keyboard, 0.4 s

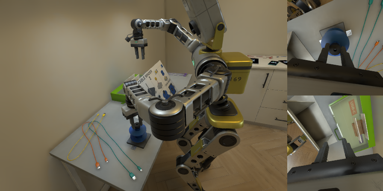R -47 248 987, 0 100 0, -80 0 60, 40. L -78 470 540, 0 100 0, -85 0 -53, 32. Base. Camera 575, -5 49 87, 100 10 0

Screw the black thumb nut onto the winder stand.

L> q5 z11
